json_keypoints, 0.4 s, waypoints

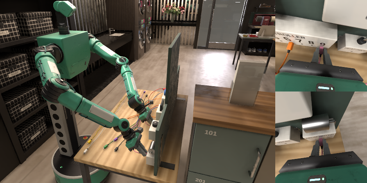R 761 -411 887, 62 1 -78, 2 -100 0, 13. L 760 -149 889, 66 -1 -75, -2 -100 -1, 15. Base. Camera 954 -1148 1649, -27 85 -45, 96 29 -1
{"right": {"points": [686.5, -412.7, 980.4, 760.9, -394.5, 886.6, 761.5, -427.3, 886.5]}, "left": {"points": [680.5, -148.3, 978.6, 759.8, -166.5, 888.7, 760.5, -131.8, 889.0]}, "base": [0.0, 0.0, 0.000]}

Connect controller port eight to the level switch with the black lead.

{"right": {"points": [688.2, -412.5, 980.9, 762.4, -386.8, 887.1, 763.3, -434.6, 886.8]}, "left": {"points": [681.4, -147.8, 978.2, 760.4, -172.5, 888.1, 761.3, -124.7, 888.5]}, "base": [-0.2, 0.1, 0.000]}
